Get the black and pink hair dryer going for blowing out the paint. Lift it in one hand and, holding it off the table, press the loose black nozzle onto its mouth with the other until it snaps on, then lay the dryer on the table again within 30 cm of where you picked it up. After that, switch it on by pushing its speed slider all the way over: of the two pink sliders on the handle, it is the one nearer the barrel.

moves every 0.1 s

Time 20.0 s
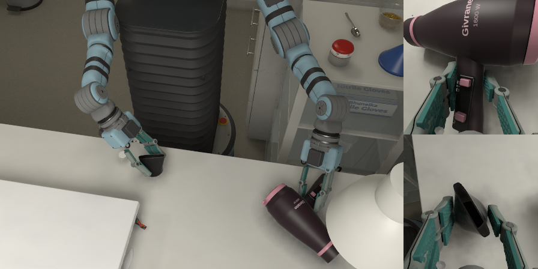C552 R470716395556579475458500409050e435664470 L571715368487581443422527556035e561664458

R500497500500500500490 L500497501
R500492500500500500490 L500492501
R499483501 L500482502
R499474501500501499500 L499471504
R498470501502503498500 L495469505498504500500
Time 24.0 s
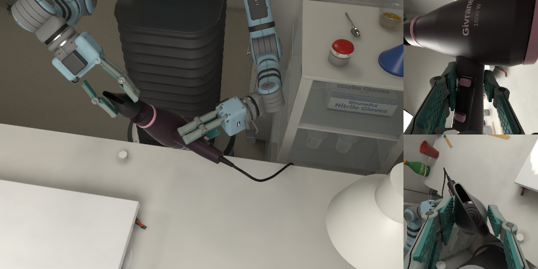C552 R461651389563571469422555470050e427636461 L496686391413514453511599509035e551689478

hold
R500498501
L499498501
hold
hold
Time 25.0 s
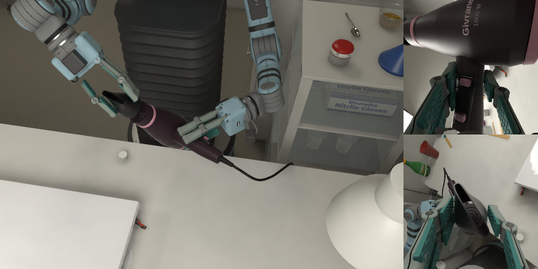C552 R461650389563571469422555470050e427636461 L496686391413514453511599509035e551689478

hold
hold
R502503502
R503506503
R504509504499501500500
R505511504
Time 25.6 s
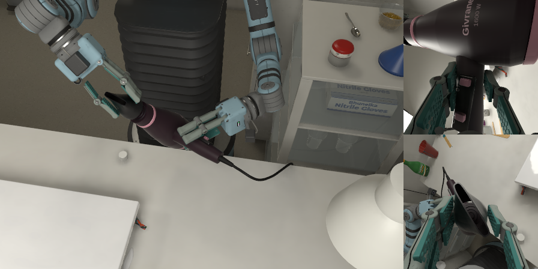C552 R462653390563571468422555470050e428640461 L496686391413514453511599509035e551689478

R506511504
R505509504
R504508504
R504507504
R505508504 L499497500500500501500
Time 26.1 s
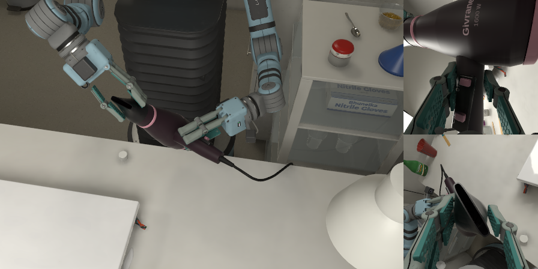C552 R464657391563571467422555470050e429646463 L497686392413514453512599508035e551689478

R506510504
R507510504
R507509504
hold
hold
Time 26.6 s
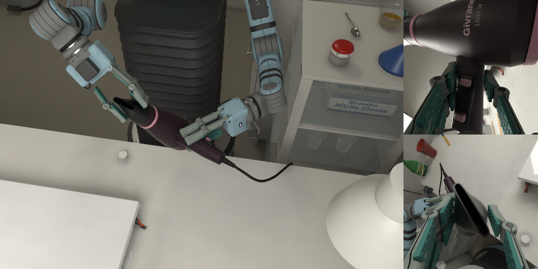C552 R465659392563570466422555470050e430649463 L498687392413516453514599508035e552689478

R506507502
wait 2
R503503500
R501498499
R498494498
R497492497
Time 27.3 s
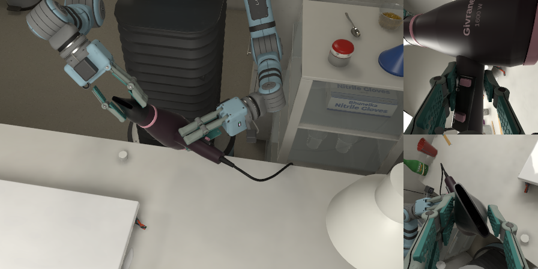C552 R464657392563571468422555470050e429646462 L497686391413515453512599509035e551689478

R497494498
hold
hold
R499498500499500499532
hold
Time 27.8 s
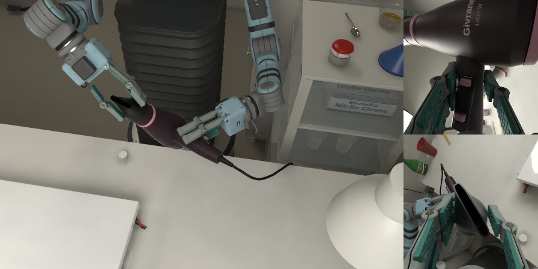C552 R464656391563571468422555470052e429644462 L496686391413514453511599509035e551689478

hold
hold
hold
hold
R499499501
R496494501
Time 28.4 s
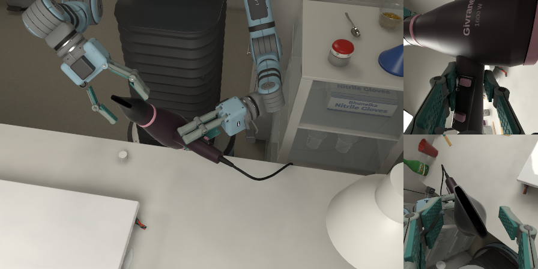C552 R463655391563571468423555469082e429644462 L496686391413514453511599509035e551689478

R491487501
R485478501
R479472502 L500498501502499501500
R477477506501500501500 L501498500505496503500
R480488510501500502500 L502498499509494504500
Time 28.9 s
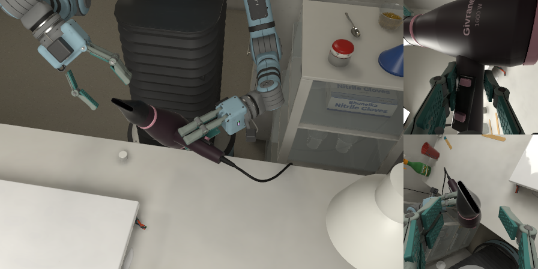C552 R454645392562571468422555470082e423636461 L497686391415515450508599514035e551689478

R486499511501500503500 L503498499512491504500
R492506509 L505499499514489504500
R497506506501500501500 L505499499514489505500
L504500498514489505500
L504499498514488505500
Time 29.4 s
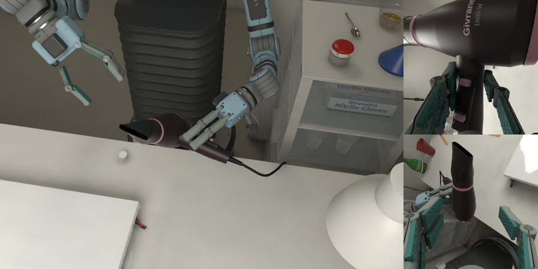C552 R451646395561573469421553471082e421640462 L499686390426524437496592540035e551691482

L504499499514487506500
R500500501 L503500499513487506500
L503500499512488505500
L504500499513487505500
L503500499512486505500
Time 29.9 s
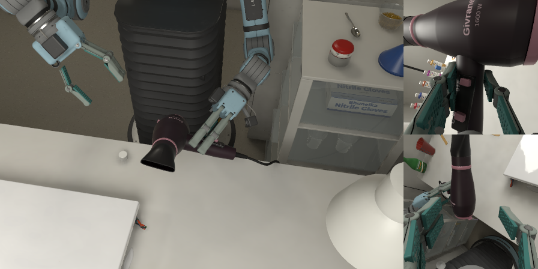C552 R451647395561573469421553471082e421640462 L502687389442536427476578558035e547693483

L503501499512486504500
L503501499511486504500
L503501499511486505500
L503501499510486505500
L503501499510485504500
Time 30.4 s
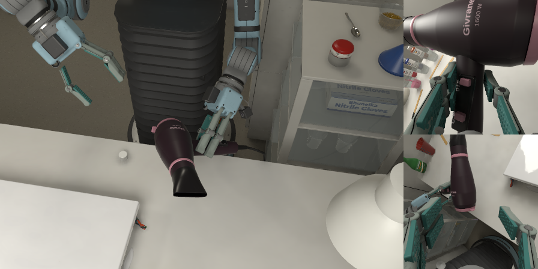C552 R451647395561573469421553471082e421640462 L504688388460549422454562563035e538694482

L503502499510485503500
L503502499510484503500
L503502499509484504500
L503501500508484504500
L504502500508484503500
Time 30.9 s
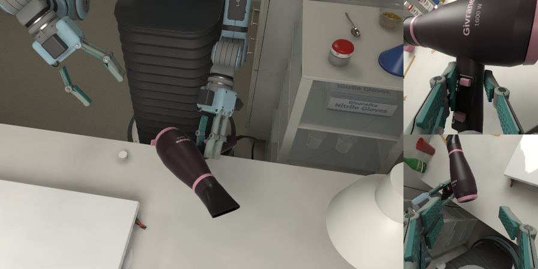C552 R451647395561573469421553471082e421640462 L506690387481561423431548555035e526692479

L503502500508484502500
L503502499507483503500
L503503499507483503500
L503503500506483502500
L503502500506483502500
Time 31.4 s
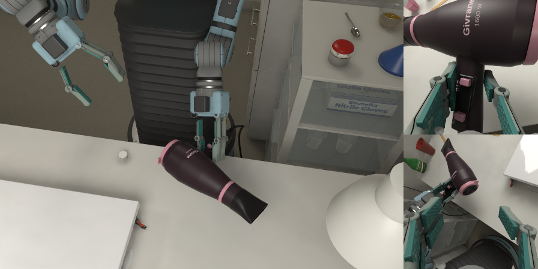C552 R451647395561573469421553471082e421640462 L509692386503571430414538535035e515687475

L503503500505483502500
L503504500505482502500
L503503500504482502500
L503503500504483502500
L503504500503483502500
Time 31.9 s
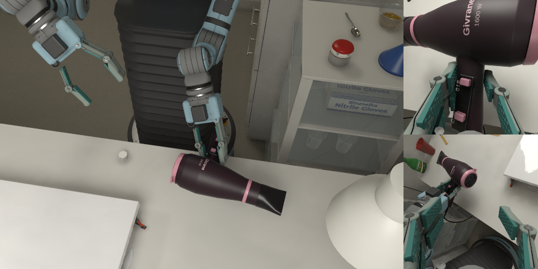C552 R451647395561573469421553471082e421640462 L511695385523578442406532506035e509681470

L503504500502482502500
L503504500502482501500
L504504500501482501500
L504504500500482501500
L504505500500481502500
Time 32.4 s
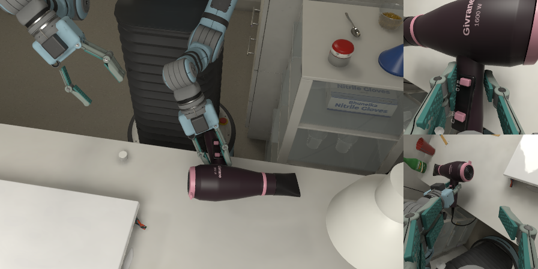C552 R451647395561573469421553471082e421640462 L513699385540581457409531473035e506674465

L503505499499482501500
L503505499498482501500
L503506500498482501500
L503509500498485501500
L502513499497489501500
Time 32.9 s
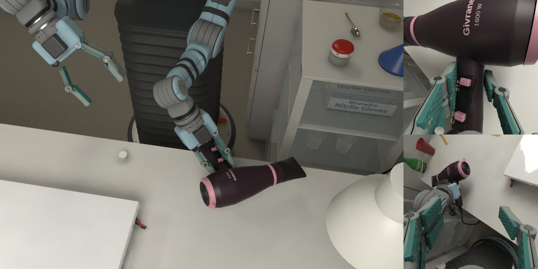C552 R451647395561573469421553471082e421640462 L515704384551581471422529444035e506664458

L501519500498494501500
L500522500499497501500
L499521501
L498515500499501500500
L498509500
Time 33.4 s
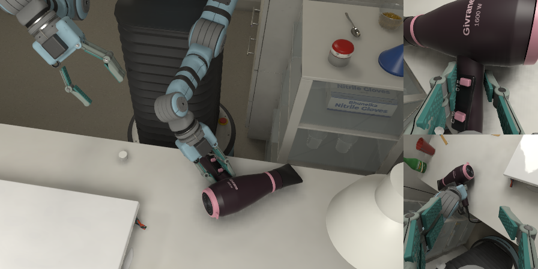C552 R451647395561573469421553471082e421640462 L516715384552581472425528440035e507663456

L499504501
hold
L499500501
hold
hold
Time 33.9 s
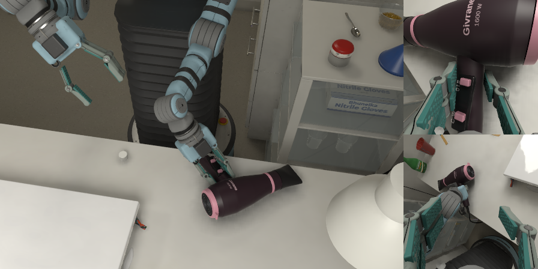C552 R451647395561573469421553471082e421640462 L516715384552580471425528441035e507663457

hold
hold
hold
hold
hold
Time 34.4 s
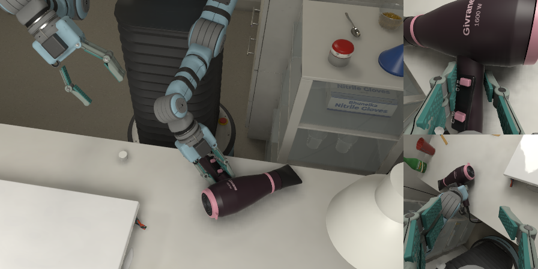C552 R451647395561573469421553471082e421640462 L516715384552580471425528441035e507663457

L500499500
hold
hold
hold
hold
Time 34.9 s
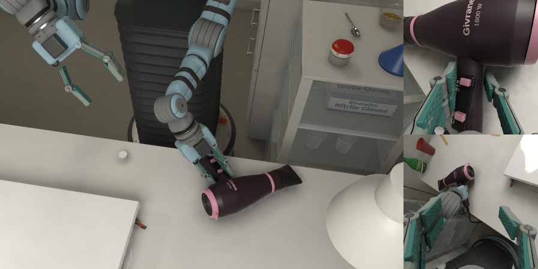C552 R451647395561573469421553471082e421640462 L516715384552580471425528441035e507663457

hold
hold
hold
L500500500500500500523
hold
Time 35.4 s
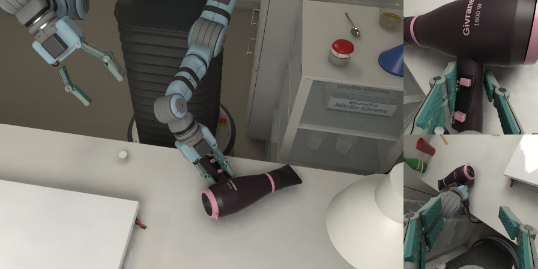C552 R451646395561573469421553471082e421640462 L516715384552580472425528441041e507663456

hold
hold
L500499501
L497496502
L494492503500499500500
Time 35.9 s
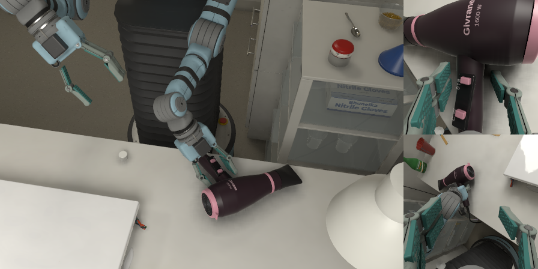C552 R451647395561573469421553471082e421640462 L515714385552580472425528441058e506663457

L490485505
L488479507499501501488
L490475505498503503500
L496476502497505505462
L502481498495507506500
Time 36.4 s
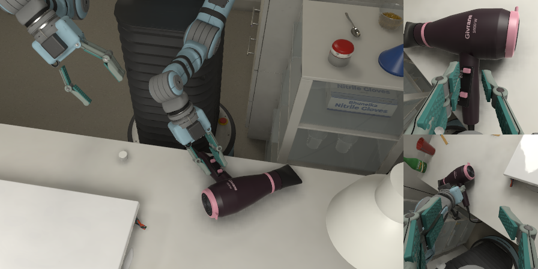C552 R451646395561573469421553471082e421640462 L510703386545582465420520444023e504668461

L506486495494508507468
L507490494495508506500
L506492495495507506500
L504495497496505504500
L503497498498503502500
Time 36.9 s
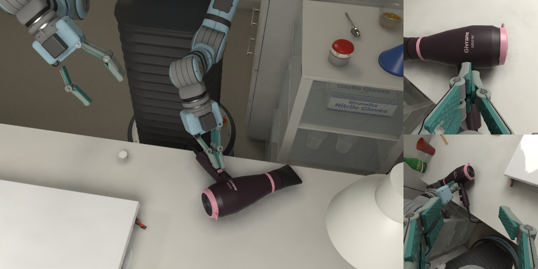C552 R451646395561573469421553471082e421640462 L513698384531583453412507453000e508675464

L501499499499502501500
hold
hold
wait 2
L503503497
L506508494500501501500
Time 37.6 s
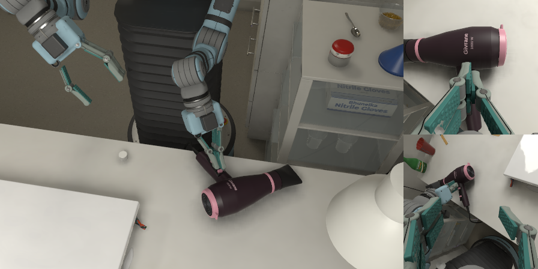C552 R451646395561573469421553471082e421640462 L513699383530583453411506454000e509675464

L506510494
L503510495
L501508497
L499507499
hold
